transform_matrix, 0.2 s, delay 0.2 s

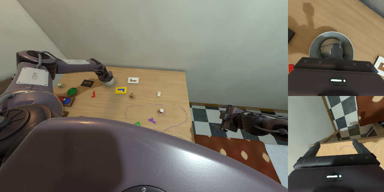R 412 -354 170, 44 3 -90, -90 9 -43, 110. L 564 497 27, 35 20 -92, 59 -81 4, 0. Base. Camera 118 19 728, 46 14 -87, 29 -96 0
right matrix: -0.066 -0.898 0.436 0.412 -0.996 0.087 0.027 -0.354 -0.062 -0.432 -0.900 0.170; gripper: 0.110
left matrix: 0.731 0.587 0.348 0.564 0.552 -0.808 0.204 0.497 0.401 0.043 -0.915 0.027; gripper: 0.000
base: 0.000 0.000 0.000

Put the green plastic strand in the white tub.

right matrix: -0.066 -0.898 0.436 0.412 -0.996 0.087 0.028 -0.354 -0.063 -0.432 -0.900 0.170
left matrix: 0.555 0.756 0.347 0.563 0.741 -0.639 0.205 0.494 0.377 0.144 -0.915 0.030; gripper: 0.038
